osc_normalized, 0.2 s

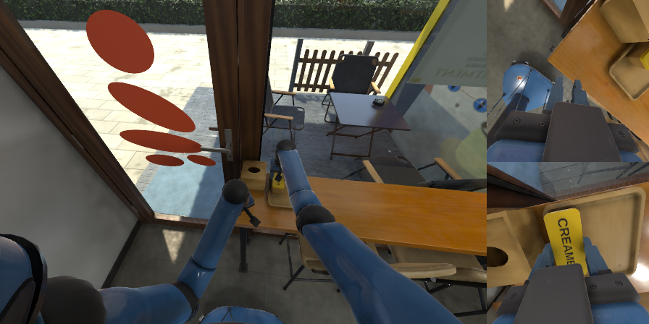R 704 -92 1011, 15 0 -99, 0 -100 0, 54. L 474 60 1063, 27 -4 -96, 53 -83 18, 19. Base. Camera 109 10 1741, 68 8 -73, 12 -99 0

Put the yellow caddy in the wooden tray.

[-0.001, 0.000, -0.003, 0.004, 0.001, 0.003, 0.05, 0.000, 0.000, 0.000, 0.000, 0.000, 0.000, 0.59, 0.000, 0.000, 0.000]
